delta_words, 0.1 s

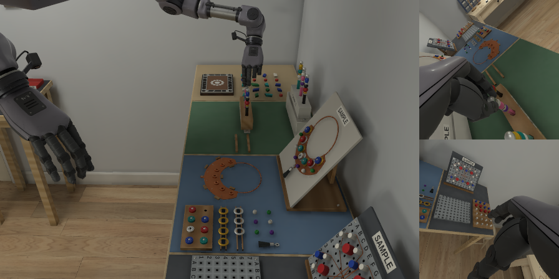R -275 403 551, 0 100 0, 87 0 -49, 96, tips 15 -12 123, 26 105 124, 5 106 125, -16 106 122, -40 102 103. L 136 620 1336, 0 100 0, 18 0 98, 5, tips 16 -36 124, 21 -57 126, 5 -54 124, -12 -43 56, -28 -40 51. Base. Camera 777, -1 55 83, 100 1 0

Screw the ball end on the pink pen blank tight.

R right 0 L left 2 away 1 cw 1 close 5t499485494i499512495m500504498r500501500l500500500
